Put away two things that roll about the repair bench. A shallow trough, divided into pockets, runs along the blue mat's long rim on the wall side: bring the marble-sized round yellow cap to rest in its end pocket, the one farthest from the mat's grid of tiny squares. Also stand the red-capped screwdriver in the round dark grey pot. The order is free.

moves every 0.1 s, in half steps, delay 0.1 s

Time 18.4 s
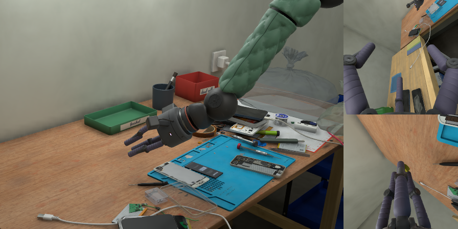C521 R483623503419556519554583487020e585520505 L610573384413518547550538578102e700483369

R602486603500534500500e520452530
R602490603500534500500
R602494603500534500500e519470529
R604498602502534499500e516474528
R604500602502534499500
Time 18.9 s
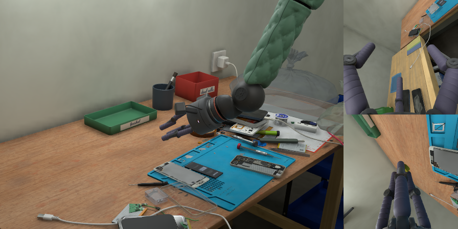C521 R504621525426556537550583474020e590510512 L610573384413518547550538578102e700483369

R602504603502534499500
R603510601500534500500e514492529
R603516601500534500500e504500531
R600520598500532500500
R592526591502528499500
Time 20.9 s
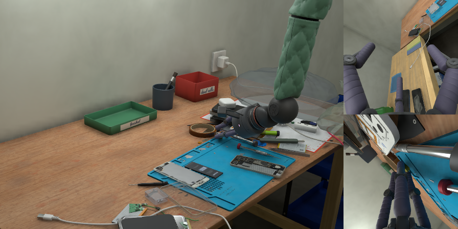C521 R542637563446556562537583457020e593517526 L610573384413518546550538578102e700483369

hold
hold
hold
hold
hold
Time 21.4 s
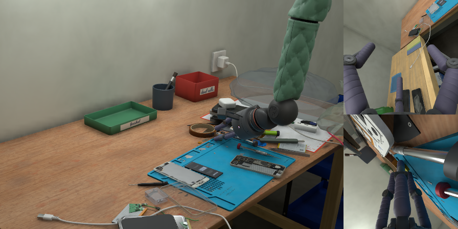C521 R542638563446556562536583457026e593518526 L610573384413518546550538578102e700483369

hold
R503498501
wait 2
R504488498498496496500
R504478498496492496500
R504468496491484491500
R504464494488476486500
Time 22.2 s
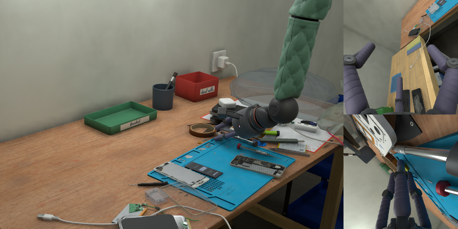C521 R542637563445558560538582457027e594516527 L610573384413518546550538578102e700484369

R506466490486470480500
R507468488484466477507
R513472485483466475500
R513472482484466472500
R516474479485468470500
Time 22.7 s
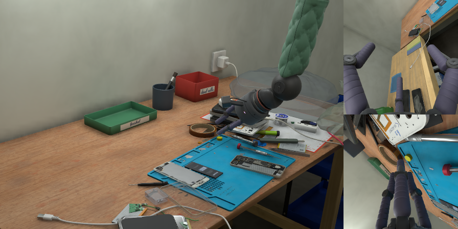C521 R543630561443570543557571459027e600503529 L610573384413518546550538578102e700484369

R518474478486468467500
R519478475486468467500
R522480473488470466500
R524486472488470466500
R524490472489470465500
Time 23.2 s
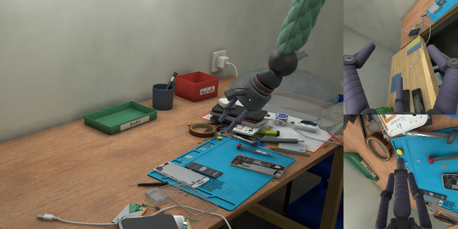C521 R547626555456587521582549470034e604491529 L610573384413518546550538578102e699484369

R526498471489470463500
R524502472489470465500
R523510475491472464500
R522516476491472464500
R519522480491472464500
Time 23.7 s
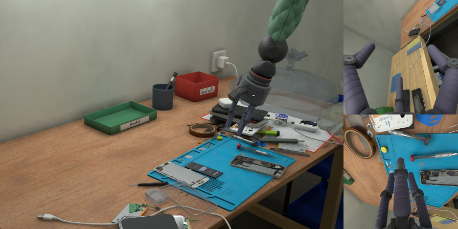C521 R551626550474596508595527485034e596485533 L610573384413518546550538578102e700484369

R516526483492472466500
R513530489494476470500
R510526493495480476500
R507516496496488484500
hold
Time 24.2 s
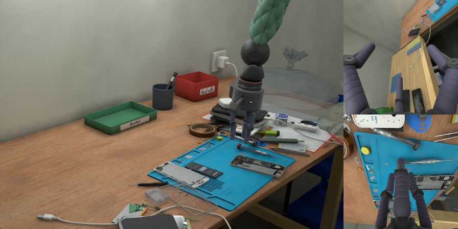C521 R554633546498600500600502504034e584490538 L610573384413518546550538578102e700483369

hold
hold
hold
R511502495
R520508490501502502500
R529518486501504502500
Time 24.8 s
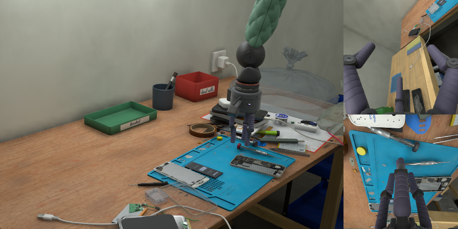C521 R555633546500600500600500505034e584490538 L610573384413518546550538578102e700483369

R529522486
R522522489
R514520493
R507512496500502500500
hold
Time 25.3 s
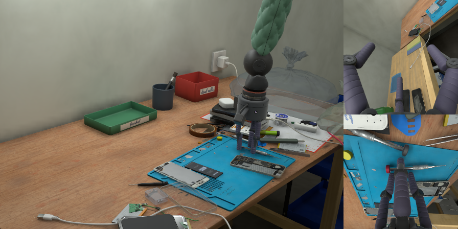C521 R559638543500600500600500503034e584494538 L610573384413518546550538578102e700483369

hold
R503496501
hold
hold
R503496501500500500466
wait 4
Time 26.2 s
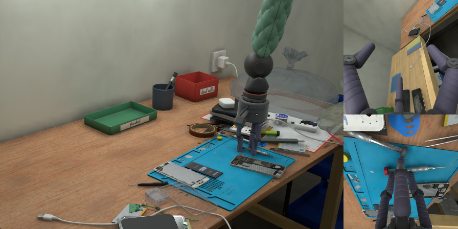C521 R560639543500600500600500502034e584494538 L610573384413518546550538578102e700483369

hold
hold
hold
R503490501
R501480502
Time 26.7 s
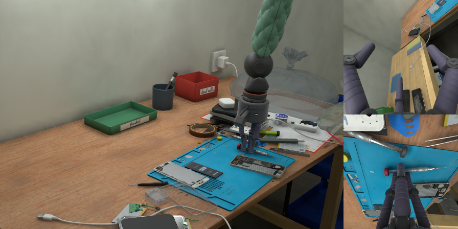C521 R560639543500600500600500502013e584494538 L610573384413518546550538578102e700483369

R500462504
R498444505
R495434509
R494432510
R495448509
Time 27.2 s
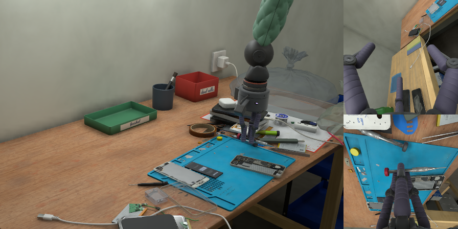C521 R559629545500600500600500502013e587486536 L610573384413518546550538578102e700483369

R498468505
hold
hold
hold
R491478513502500508500
R478458531506498517500
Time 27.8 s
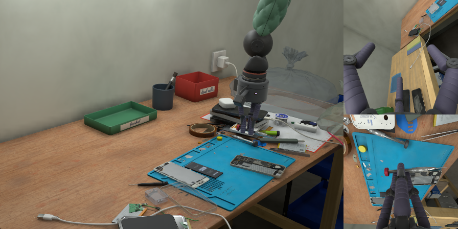C521 R558625545500600500600500502013e589483536 L610573384413518546550538578102e700484369

R459436552509498527500
R448424566511498532500
R438424578514498533500
R434430584517498534500
R429438591520498532500
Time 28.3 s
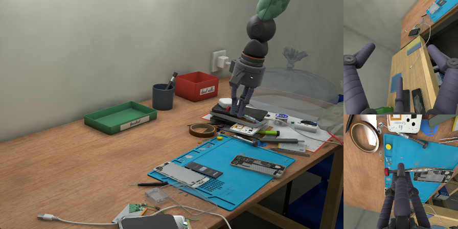C521 R550614555483598506598517504013e595476535 L610573384413518546550538578102e700483369

R424442595523498533500
R423448601527500531500
R422452603529502532500
R422460603532502529500
R420464604532502529500
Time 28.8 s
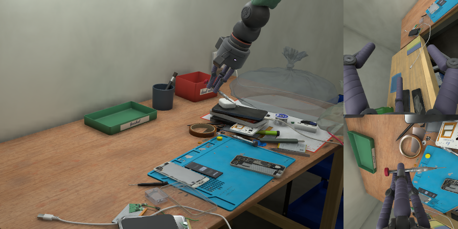C521 R533603575461590521592537509013e600477534 L610573384413518546550538578102e700484369

R417470603534504528500
R416472606532504529500e501592497
R416476606532506529500e495600503
R416480606530504530500e494616505 Le500500500
R417486603530504530500
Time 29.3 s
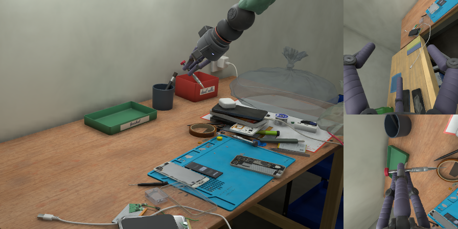C521 R516597597446573541584552517013e600493534 L610573384413518546550538578102e699483369

R417488603528502531500
R416492602528500529500
R420498600525500528500
R426504594520500523500
R432508587513500518500
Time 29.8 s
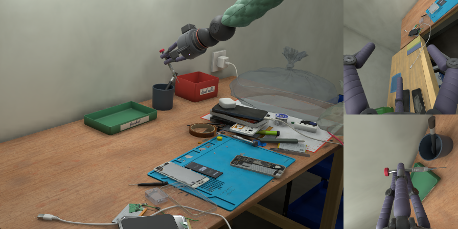C521 R496595621433550556571564528013e593521541 L610573384413518546550538578102e700484369

R442510573508500512500e454566547
R455510558
R473506536
R488502517
hold
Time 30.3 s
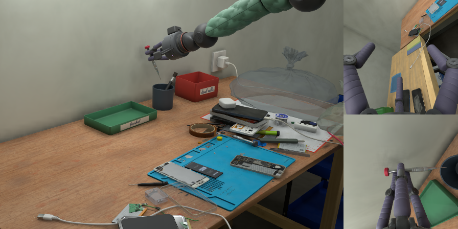C521 R486597634431542558567567531013e587530548 L610573384413518546550538578102e700484369

R503498501
hold
hold
R504510500
R506522499
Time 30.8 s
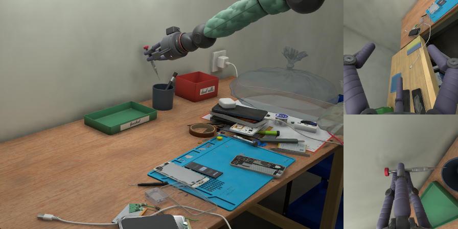C521 R485598635431542558567567531013e586531549 L610573384413518546550538578102e700484369

R514542497
R521554498
R530564497
R535568494
R535564494
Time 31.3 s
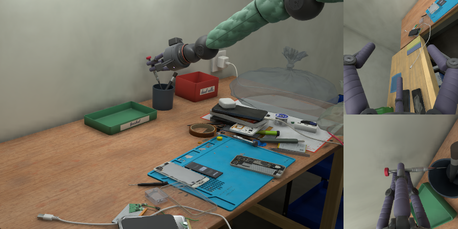C521 R489610634431543558567567531013e587537550 L610573384413518546550538578102e700484369

R532556493
R525542497
R519528497
R513514498
hold
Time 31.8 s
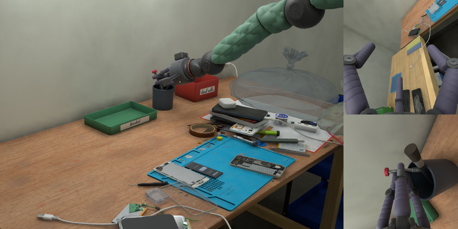C521 R493619633431542558567567532013e588541550 L610573384413518546550538578102e700484369

hold
hold
R503496501500500500510
hold
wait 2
R502496499
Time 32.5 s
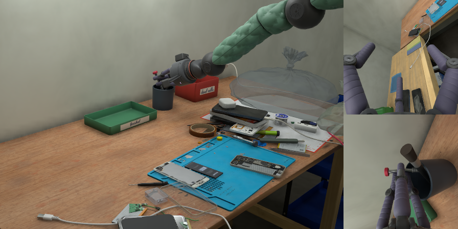C521 R494619633431543558567567531015e588541550 L610573384413518546550538578102e700484369

hold
R504494498
R510490493
R518482487500500500530
R531468476
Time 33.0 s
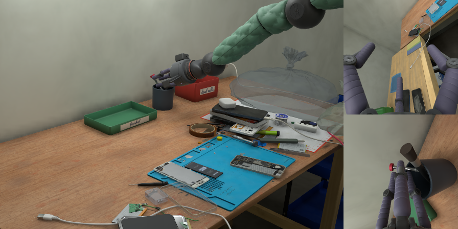C521 R494619633431542558567567532023e589540550 L610573384413518546550538578102e700484369

R542452468
R553434458496500500500e538422468 Le497502499
R559422453493502499500e543408461 Le497502499
R563414451487504500500
R563412451484508499500
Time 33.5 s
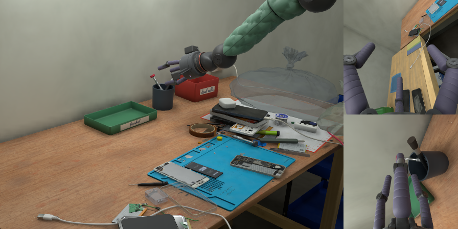C521 R502610626431543558567567530053e594528545 L610573384413518546550538578102e700484369

R555422457482508500500
R545434464484506499500
R529458477488504499500
hold
hold
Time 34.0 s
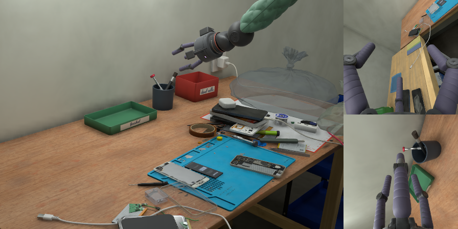C521 R513595618433549556569570520053e602509537 L610573384413518546550538578102e699484369

hold
hold
hold
hold
hold
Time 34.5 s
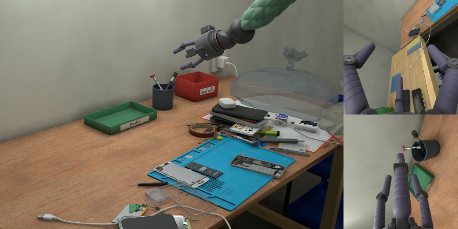C521 R513594617434550556569570519053e603508537 L610573384413518546550538578102e700484369

hold
hold
hold
hold
hold
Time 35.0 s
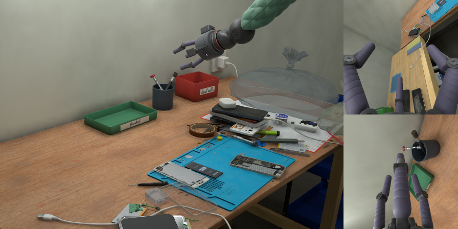C521 R513594617434550556569570519053e603508537 L610573384413518546550538578102e700484369

done
